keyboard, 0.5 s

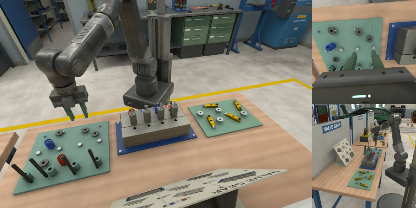R -309 421 451, 1 100 0, 96 -1 27, 41. Base. Camera 561, -1 63 78, 100 1 0

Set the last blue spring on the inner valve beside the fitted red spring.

> a113 f46 s35 q1
